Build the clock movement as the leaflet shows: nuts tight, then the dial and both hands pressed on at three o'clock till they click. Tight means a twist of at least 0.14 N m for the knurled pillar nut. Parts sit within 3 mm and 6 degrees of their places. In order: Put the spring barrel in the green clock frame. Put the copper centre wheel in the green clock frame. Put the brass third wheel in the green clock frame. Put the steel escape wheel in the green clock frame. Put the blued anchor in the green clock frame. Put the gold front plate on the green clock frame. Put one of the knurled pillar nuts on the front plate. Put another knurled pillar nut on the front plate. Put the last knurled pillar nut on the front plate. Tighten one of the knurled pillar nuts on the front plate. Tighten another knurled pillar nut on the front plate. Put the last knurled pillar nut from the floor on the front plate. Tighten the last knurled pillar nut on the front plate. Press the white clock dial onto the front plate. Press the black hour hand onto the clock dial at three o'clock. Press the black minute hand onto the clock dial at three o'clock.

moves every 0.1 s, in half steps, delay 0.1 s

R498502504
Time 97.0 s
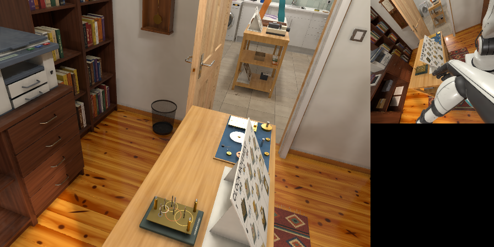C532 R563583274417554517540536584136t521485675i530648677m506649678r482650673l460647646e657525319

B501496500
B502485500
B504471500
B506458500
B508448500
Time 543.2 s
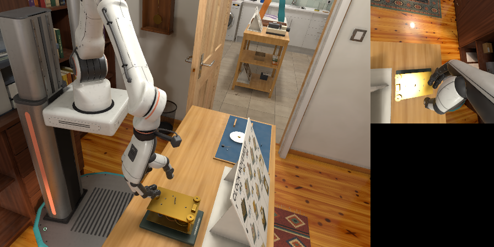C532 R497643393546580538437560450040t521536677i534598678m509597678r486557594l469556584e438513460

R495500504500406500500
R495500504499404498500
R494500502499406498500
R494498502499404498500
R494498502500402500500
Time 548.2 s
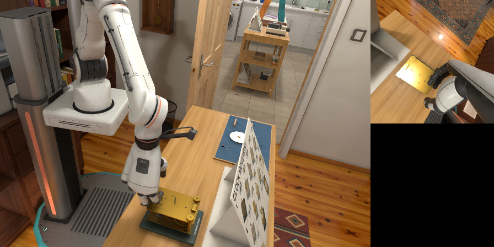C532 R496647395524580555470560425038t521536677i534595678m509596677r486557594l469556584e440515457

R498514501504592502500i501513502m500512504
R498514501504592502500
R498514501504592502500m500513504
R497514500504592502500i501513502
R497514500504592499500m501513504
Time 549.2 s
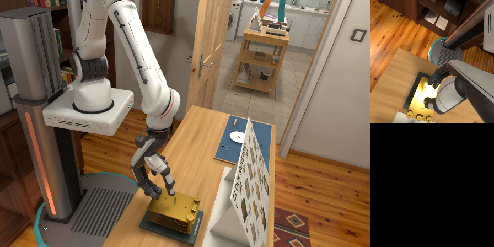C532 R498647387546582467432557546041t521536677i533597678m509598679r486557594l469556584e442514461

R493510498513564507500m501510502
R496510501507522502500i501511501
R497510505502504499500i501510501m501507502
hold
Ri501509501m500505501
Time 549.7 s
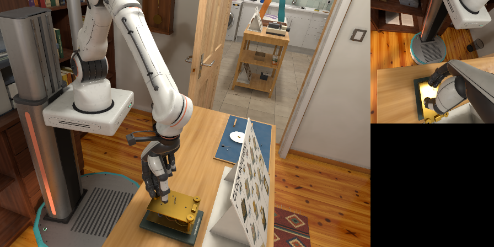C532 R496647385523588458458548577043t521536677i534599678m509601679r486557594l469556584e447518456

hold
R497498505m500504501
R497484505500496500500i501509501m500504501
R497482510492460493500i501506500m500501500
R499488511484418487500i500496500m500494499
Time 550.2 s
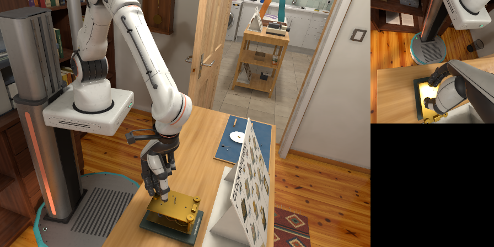C532 R496645386524588459457547577048t521536677i534606679m509604680r486557594l469556584e446517457

R497494512487404487500i499491499m500493498
R496496511491406489500i499491499
R498498507497410493500
R498498507500410497500
R499498506500410500500
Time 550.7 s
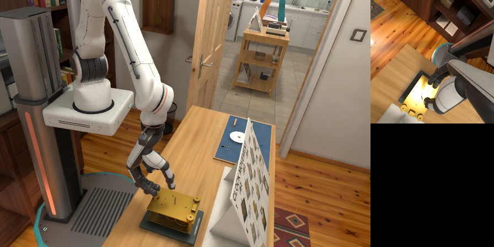C532 R498644390559580488422560517041t521536677i534598678m509598678r486557594l469556584e438512464

R499500506498408501500
R499500506498410501500
R497500505500410500500
R495498504500410500500
R495498504500406500500
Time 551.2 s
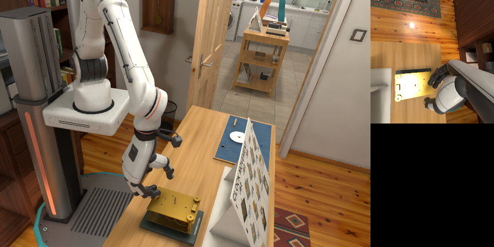C532 R497644393546580538437560451040t521536677i534597678m509597678r486557594l469556584e439513460

R497500505499406498500
R495500504499406498500
R493500503499404498500
R494498502499404498500
R496498501500402500500
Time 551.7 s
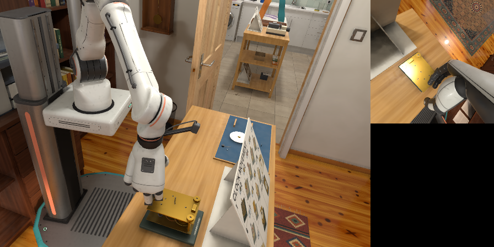C532 R493644395498580560501560420040t521536677i534597678m509597678r486557594l469556584e442516455

R494498499500402500500
R494500499499402498500
R494500499499400498500
R496498498500398500500
R498498497502396499500
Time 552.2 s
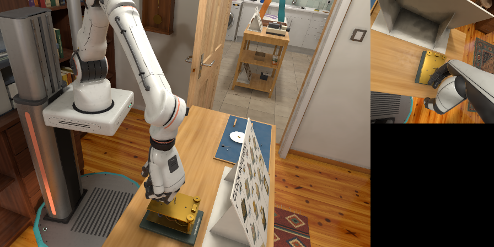C532 R489644393449580532566560455040t521536677i534597678m509597678r486557594l469556584e446519454

R498498497502396499500
R498498497500396500500
R499498496500396500500
R500498497501400502500
R502500499501400502500
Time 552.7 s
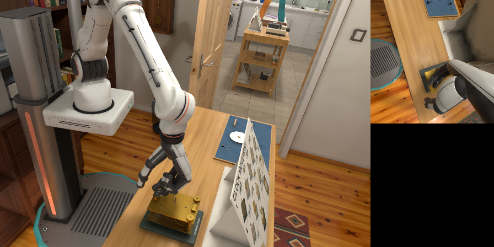C532 R489644389446580474573560533040t521536677i534597678m509597678r486557594l469556584e447517457

R503498498501400502500
R503498500498398501500
R504498502494396502500
R502502506487396503500
R501508507480400501500
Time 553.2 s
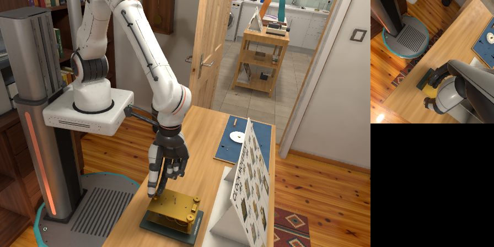C532 R492643386492578438512563577040t521536677i534597678m509597678r486557594l469556584e443514463

R499506506486432498500
R498500504494476499500
hold
R500500500501502502500
hold
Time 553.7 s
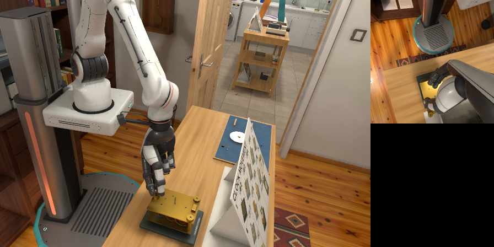C532 R494644387526571434475570566040t521536677i534597678m509597678r486557594l469556584e439510468

hold
R500508500500504500500
R500522497503512500500
R498520494510546503500
R497512490517584502500
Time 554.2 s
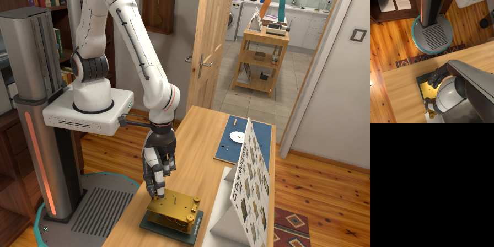C532 R494647387522572435477569569038t521536677i533595677m509595677r486557594l469556584e441512466

R495510491517602499500m500504502
R492510493510604497500i501505501m500505502
R490510497503604498500i501506502m500506503
R490510500499602498500i501507502
R488510502497600500500i501508502m500507503
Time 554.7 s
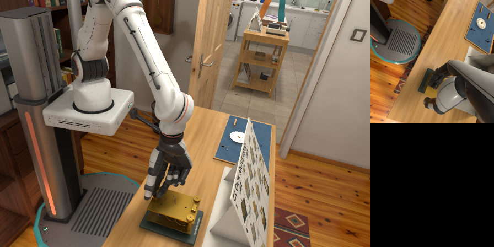C532 R491647387467580451545559567036t521536677i533593677m509594676r486557594l469556584e447517457

R490510503498600501500m500508503
R488512504497602502500i501509502
R489512506497604502500i501509502m500508503
R491512507497604502500m500509503
R491514507497604502500i502510502m500509503
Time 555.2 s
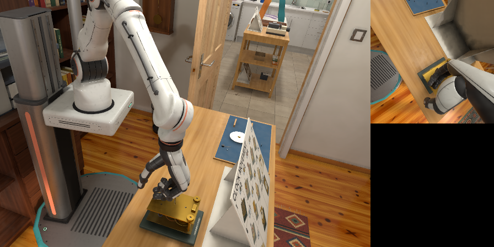C532 R489647391440580501580560500037t521536677i533594678m509595677r486557594l469556584e448520453

R494516502498606504500i501504500
R497514502501606504500m499509503
R495514504501602504500m499510503
R497512505499602506500i500505501m499511504
R497512505501602507500m499512504
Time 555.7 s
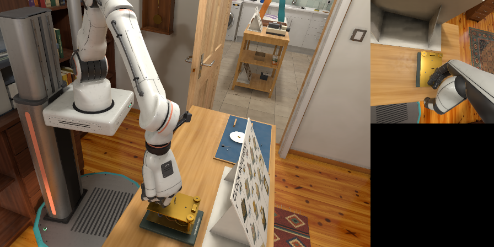C532 R491647395468581550545559433038t521536677i534597678m509594677r486557594l469556584e444519453

R495512504502598506500i499505501m499513504
R495512504502596503500m499513504
R497512502502596503500m499514504
R497512502504598505500m499515504
R497512502504594505500
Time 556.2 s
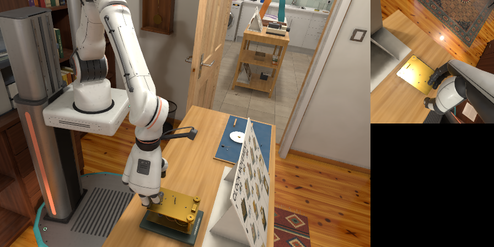C532 R496647395522580555473560424038t521536677i534597678m509594677r486557594l469556584e441516456

R497512502504594502500m499516504
R495512504504592502500i500505501
R498512504504592502500m500517504
R498514504504594502500
R497514502506592501500i500504501m501517505
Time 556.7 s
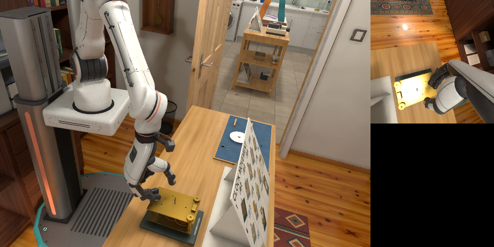C532 R498647391557580517424560474039t521536677i533598678m508595677r486557594l469556584e439513461

R497514502506592501500
R498512501507590505500m501518505
R500510500508590507500i500503501
R499510498512594511500i500503500
R495510497516600513500i500501500
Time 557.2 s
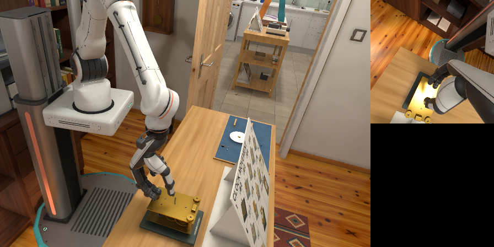C532 R498647387548582470430557543041t521536677i534599679m509597678r486557594l469556584e442514461

R497508500515572509500
R500508503507530502500
R499510506i499500500
Ri499499499m500513503
Rm500512503
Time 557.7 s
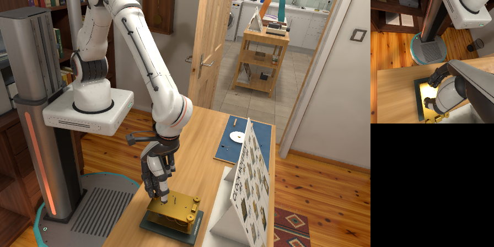C532 R496647385522588458458547577042t521536677i534599679m509600679r486557594l469556584e447518456

R499498506i499499499
R499484506499498498500i499498500m501512504
R500482510495468494500m501509503
R500490513487426487500i500499500m500502500
R497494512486406486500m499491497
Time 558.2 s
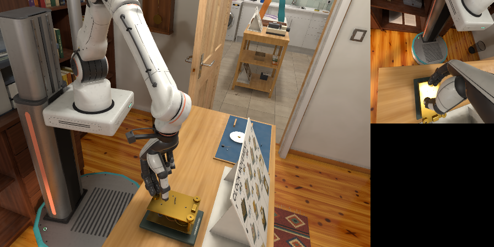C532 R496645386529587460451549572047t521536677i533598678m510610682r486557594l469556584e445516458

R496496511490406487500m499488496
R498498507495408491500m500490497
R499498506498408497500m500495499
R499498506498408501500
R499498506498408501500m500499500
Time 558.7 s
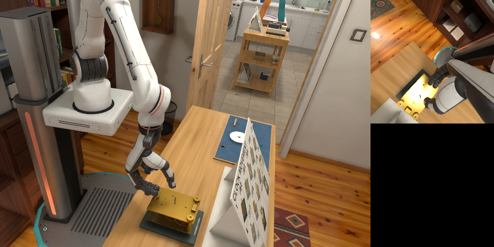C532 R498644390560580497420560505041t521536677i533597678m509598678r486557594l469556584e438512463

R497500505500410500500
R497500505500410500500
R497500505498410501500
R497498505498408501500
R495498504500406500500
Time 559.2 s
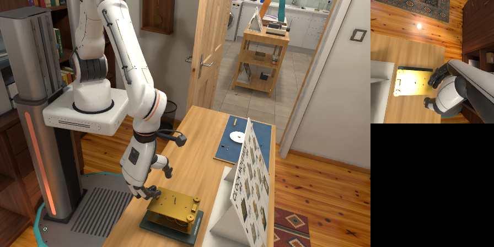C532 R496644394540580545445560442040t521536677i533597678m509597678r486557594l469556584e439514459

R495498504499406498500
R494500502499406498500
R494500502499406498500
R494500502500404500500
R496498501500400500500
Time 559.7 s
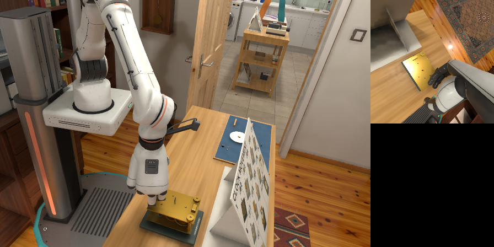C532 R492644395489580559513560421040t521536677i533597678m509597678r486557594l469556584e442517455

R494498499500402500500
R494498499502402499500
R496498498500400497500
R498500497499398498500
R498500497500394500500
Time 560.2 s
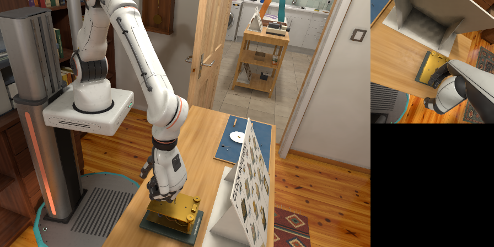C532 R489644393445580524572560466040t521536677i533597678m509597678r486557594l469556584e446519454

R498498497501396502500
R499498496503400500500
R500498497502400499500
R500502497500400500500
R500508497501402502500
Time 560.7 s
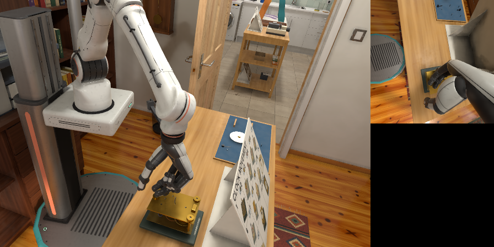C532 R489644388450580466567560543040t521536677i533597678m509597678r486557594l469556584e447517457

R500518497501434502500
R498526497500484500500
R496522498502536499500
R494514499501578502500i501503501
R493512501501598502500i501505502m500505502
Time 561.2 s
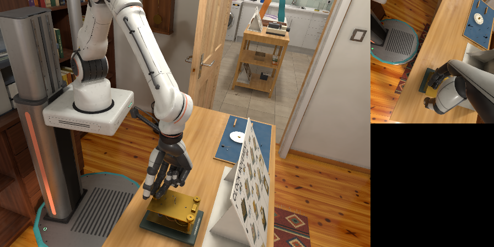C532 R490648387466580451547560565036t521536677i533593677m509593676r486557594l469556584e447517458

R491512502498604501500i501506502m500506503
R490510503498606501500i501508502m500508503
R488512504498606501500i502509502m500508503
R489512506497606502500i502510502m500509503
R491512505497608502500i502510502m499510504
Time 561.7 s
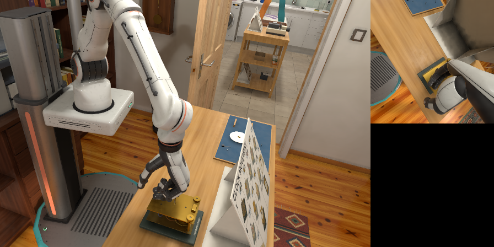C532 R489648391441581502581559499036t521536677i533593677m510593676r486557594l469556584e448520453

R495514497499610506500i499500500m499512503
R500512500501610507500i499498500m498513504
R498512501499608506500i498497499m498514504
R496510501501604504500m498516505
R494510499502602506500i498498499m498517505
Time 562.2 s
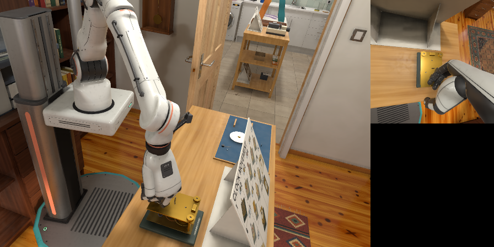C532 R492648395470581551543559431038t521536677i535599679m509591676r486557594l469556584e444519453

R496512501502600506500m499518505
R497512502502602506500m499519505
R495512504502600503500m499520505
R495512504502598503500i499502501m499520505
R496512501505598503500m500521505
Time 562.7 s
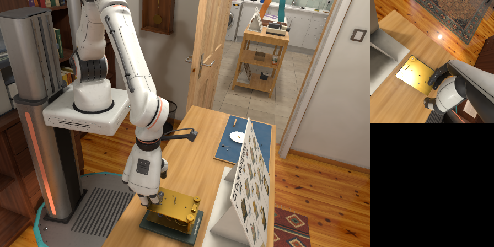C532 R496648395525581554469559426037t521536677i533595677m508592677r486557594l469556584e441516456

R496512501505596503500i499502501m500522505
R496512501504596502500i500503501m500523505
R496514501506592501500
R494514502506592501500i500503500m501523505
R496514501506592501500m501524505
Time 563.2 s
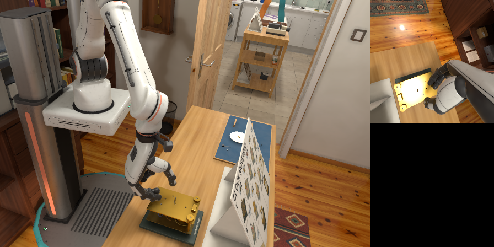C532 R499648391558580514423560478038t521536677i533596678m508594677r486557594l469556584e439513461

R496514501505592503500m501524505
R496512501508594507500m501524505
R497512500507594509500m501524505
R496512498513600513500i499502500
R495510497517594512500m501522505
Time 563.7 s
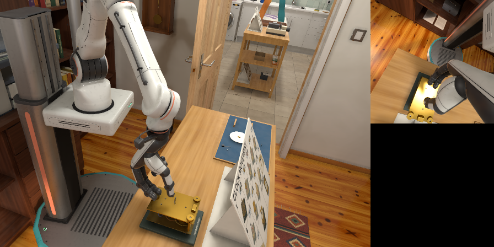C532 R497647387545583467432556548040t521536677i534597678m509598677r486557594l469556584e443514461

R497512500512556506500m501520505
R497512502503518500500
R498512504i501500501m500517505
R499512506500502500500m500516505
R499512506500502500500m500515505
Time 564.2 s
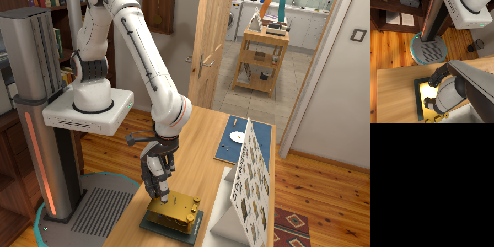C532 R496647385523588459457548577043t521536677i533598678m510601678r486557594l469556584e447518456

Rm500515504
R500510503i500501500m499514504
R500496503
R499484506496492498500m499513504
R499486511491452492500i500499499m499510502
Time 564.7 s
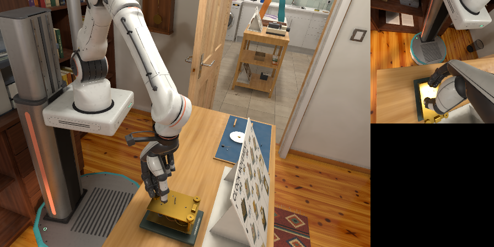C532 R496646385523588459457547577043t521536677i534598679m509603680r486557594l469556584e447518456

R498494514484412487500m500502500
R497496512486402486500m500498499
R496496508493410488500m500495499
R497496505498412494500m500490497
R498498504499410498500m500490497
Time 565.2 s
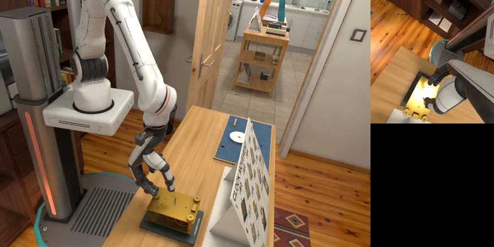C532 R497644389556580481424559528046t521536677i534597678m509608681r486557594l469556584e439512463

R499500506498410501500m500492498
R499500506498410501500m500496499
R497498505500408500500
R495500504500408500500
R497500505498410501500
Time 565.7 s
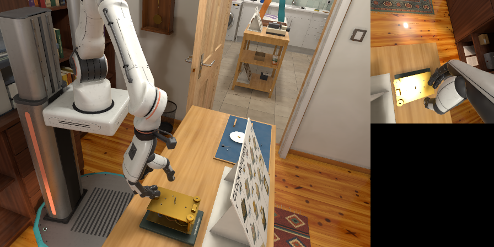C532 R497644393551580532431560459040t521536677i534597678m509597678r486557594l469556584e438513460

R497500505498406501500
R495498504499404498500
R494498502499404498500
R494498502499404498500
R494500502500404500500
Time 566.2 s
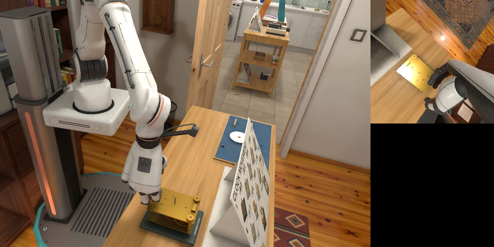C532 R493644395506580560491560421040t521536677i534597678m509597678r486557594l469556584e441516456

R494506502500402500500
R494516502500414500500
R494534505
R493540508500510497500
R494530512502558499500
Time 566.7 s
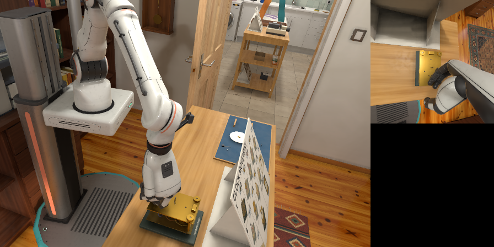C532 R490648394462580547548560436037t521536677i533594677m508594677r486557594l469556584e445519452

R495524517503590500500i501509503m501508503
R498522517504602502500i501512504m501511505
R501520517504600502500i502514504m501513505
R504520515504598502500i502517504m501515506
R507522512507596502500i502519504m501517507
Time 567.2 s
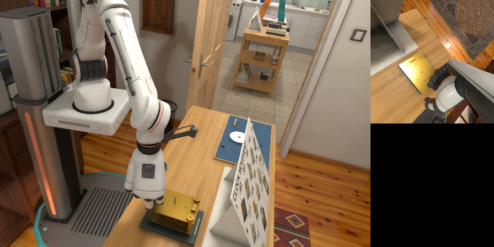C532 R493649394507581558492558419031t521536677i532587676m508589674r486557594l469556584e442517454

R510522510507596502500i503520504m501518507
R509522508506594501500i503522504m501519507
R511524507504592499500i504523504m501520508
R511526504506592498500i504523504m501520508
R511528501506594498500i504524504m501521508
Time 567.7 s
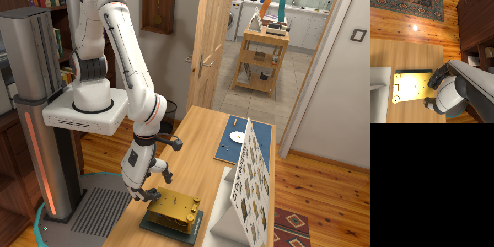C532 R496648393550581530432558456034t521536677i532591677m509592675r486557594l469556584e440514459

R511530501505592496500i504524503m501521507
R512530498505592496500i505525503
R510532497506592498500i505525502m501521507
R511536494507590502500
R508538491509592505500i505524502m500519507
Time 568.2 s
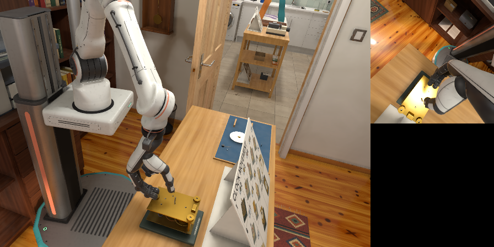C532 R497647389554582481422557526039t521536677i533595678m510597677r486557594l469556584e441513462

R506540488512602508500
R503542488512586506500i504523502
R504542492506544501500i504522502m499517507
Ri497488499m499521508
Ri496480499m498522509
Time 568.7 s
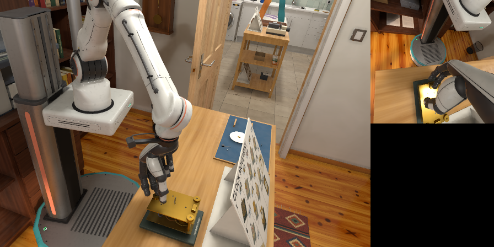C532 R495649386522589461456545578050t521536677i538618680m510595676r486557594l469556584e448519454

Ri496481498m498522508
R509528493
R511518494m497523508
R509504495
R507490499
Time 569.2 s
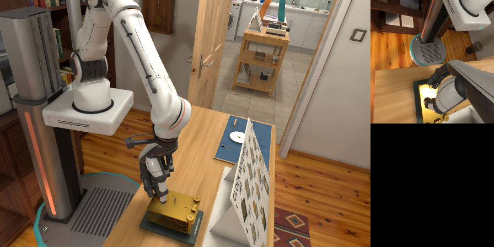C532 R495648386523589461456545577040t521536677i533598678m510597678r486557594l469556584e447519454

R505480503
R501474504m499512502
R499474506493482495500m500504500
R499484508488438489500m502488496
R497492512486408486500m502483495
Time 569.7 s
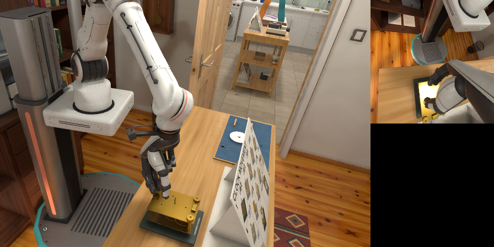C532 R496642386527587459453549573049t521536677i533597678m507616684r486557594l469556584e445516458

R496496511489404486500m501485495
R496498508494410489500
R497500505496412495500
R499500506499410498500
R499500506500410503500
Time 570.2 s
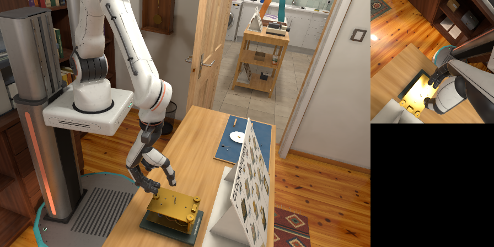C532 R498641390560580493421560510041t521536677i533597678m509598678r486557594l469556584e437511465

R499500506500410503500
R497500505500410500500
R495498504499410498500
R497500505500408500500
R497498505498408501500
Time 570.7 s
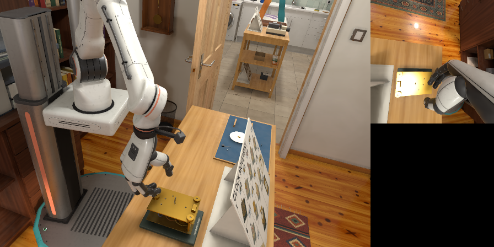C532 R496641393543580542442560445041t521536677i533597678m509598678r486557594l469556584e438513460

R495500504499406498500
R494500502499406498500
R494500502500404500500
R494498502500402500500
R496500501499402498500
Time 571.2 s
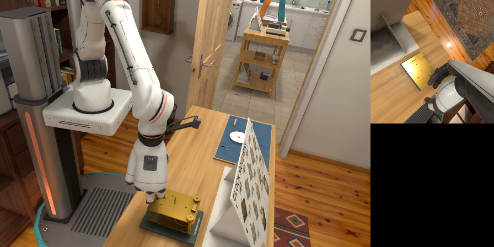C532 R493641395492580560508560421041t521536677i533597678m509598678r486557594l469556584e442516456

R494500499499400498500
R494498499500400500500
R496498498502412499500
R497500500502450499500
hold
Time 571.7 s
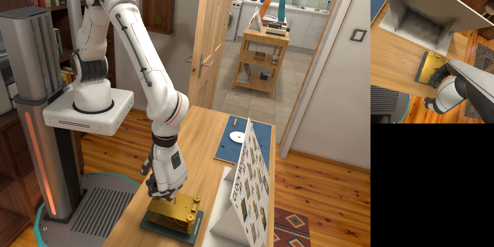C532 R489641393447580529569561460041t521536677i533597678m509598678r486557594l469556584e445518454

hold
hold
hold
R500512503
R501528504500502497500
